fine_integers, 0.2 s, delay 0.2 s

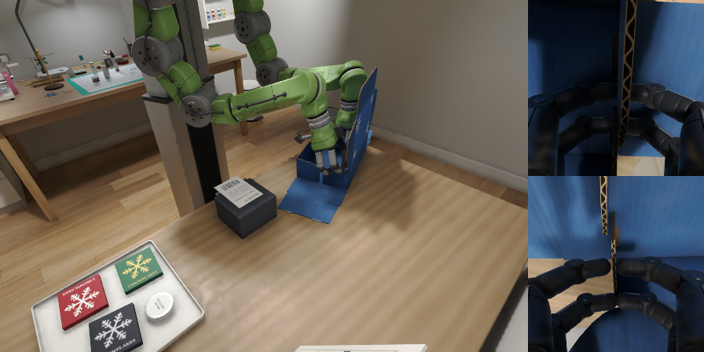R 518 -110 60, 41 0 -91, 0 100 0, 4, tips 18 -12 131, 18 8 131, -18 8 129, -18 -7 128. L 478 128 -1, 1 0 -100, -1 100 0, 0, tips 18 9 129, 18 -4 129, -18 -8 129, -18 7 129. Base. Camera 666 -798 554, -40 70 -59, 89 46 -6
51839,-11021,6006,14,27198,-2,394,1835,-1175,13113,1842,819,13081,-1842,795,12860,-1842,-720,12821,47801,12846,-114,-103,31277,-60,0,1849,931,12899,1842,-444,12897,-1842,-778,12892,-1842,699,12912,0,0,0

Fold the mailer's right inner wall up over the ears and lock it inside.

50909,-12530,10644,-42,27985,364,4171,1841,-2857,13092,1842,2939,13041,-1842,2906,13002,-1842,-2854,13048,47445,12905,-1148,-103,31400,-58,0,1849,433,12662,1842,377,12496,-1842,253,12403,-1842,-384,12383,-8,-4,-4
